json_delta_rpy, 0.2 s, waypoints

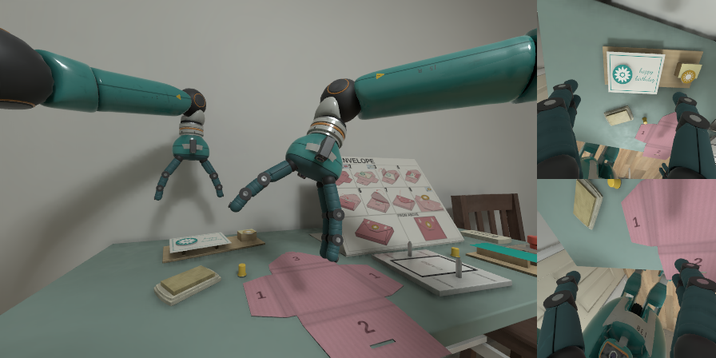R 458 33 123, -32 40 -86, 14 -88 -46, 126, tips 0 -75 146, 12 74 147, -12 74 147. L 644 290 154, 0 0 -100, 60 -80 -1, 126, tips 0 75 145, 12 -74 147, -12 -74 147. Base. Head 9 0. Camera 186 14 191, 99 15 0, 15 -99 0

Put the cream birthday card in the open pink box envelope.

{"right": {"position": {"x": 27.9, "y": -23.9, "z": -7.9}, "rotation": {"roll": -9.2, "pitch": -8.5, "yaw": 6.2}, "thumb": {"thumb_x": 0.0, "thumb_y": 0.1, "thumb_z": 0.0}, "index": {"index_x": 0.0, "index_y": -0.1, "index_z": 0.0}, "middle": {"middle_x": 0.0, "middle_y": -0.1, "middle_z": 0.0}}, "head": {"pan": -0.1, "tilt": 0.1}}
